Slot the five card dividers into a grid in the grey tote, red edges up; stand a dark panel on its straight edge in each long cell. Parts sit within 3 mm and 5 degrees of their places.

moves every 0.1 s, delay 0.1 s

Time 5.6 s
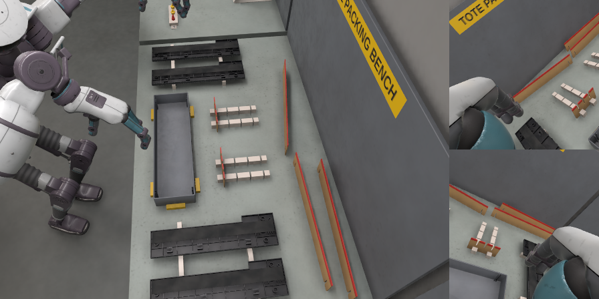C555 R433686392500600501599500483119t521486652i530630654m506630655e347681310 L449679516500600500402500517119t521514652i530370654m506370654e394681617

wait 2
B500497501
B501494502
B501491503
B502489504
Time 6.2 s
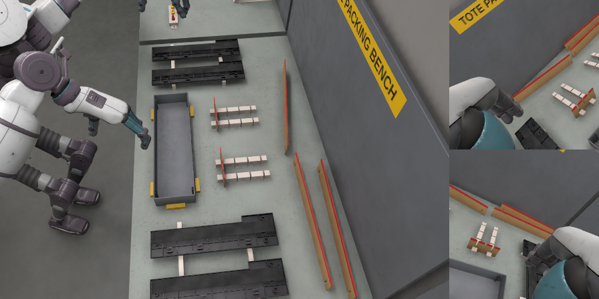C555 R433686392500600501599500484119t521486652i530630654m506630655e347681309 L448678516500600500401500517119t521514652i530370654m506370654e393681616

B502486505
B502483505
B502481506
B503479507
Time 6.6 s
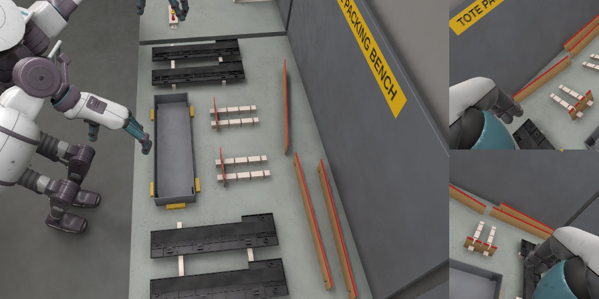C555 R434686387500600501599500485119t521486652i530630654m506630655e349681304 L448679511500600500401500516119t521514652i530370654m506370654e391682611

B504476508
B504474509
B504472510
B504470510
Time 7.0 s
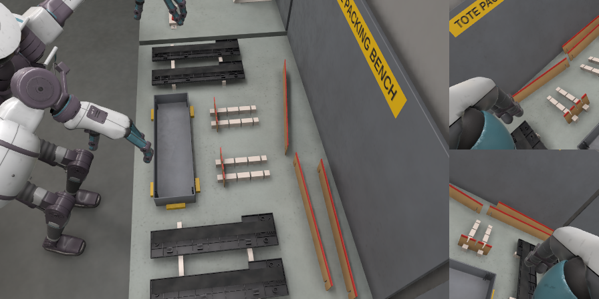C555 R436686381500600501599500487119t521486652i530630654m506630655e353681295 L447679506500600500401500513119t521514652i530370654m506370654e388682604

B504468510
B505466511
B505464512
B505463512
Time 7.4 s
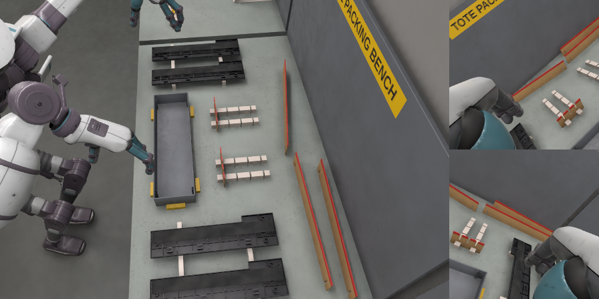C555 R439686371500600501600500491119t521486652i530630654m506630655e358681283 L445678496500600500400500510119t521514652i530370654m506370654e383682593

B505463512
B506462513
B506461513
B506460513
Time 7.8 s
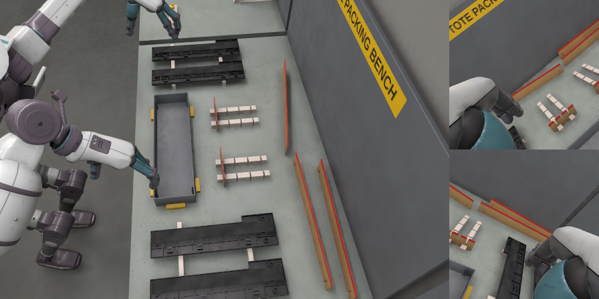C555 R442686360500600501600500494119t521486652i530630654m506630655e365681270 L444678485500600500400500506119t521514652i530370654m506370654e378681580

B506460513
B506459514
B506459514
B506460514
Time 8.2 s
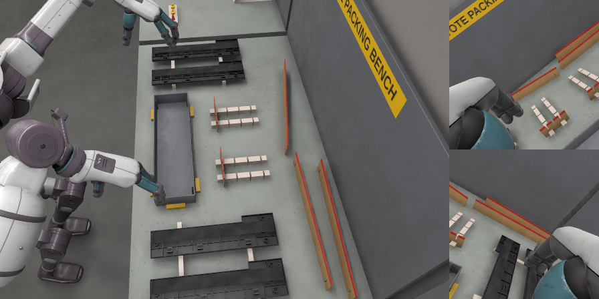C555 R447686349500600501600500499119t521486652i530630654m506630655e373681256 L443679473500600500400500502119t521514652i530370654m506370654e374682566

B505461513
B505461513
B506462512
B506463512
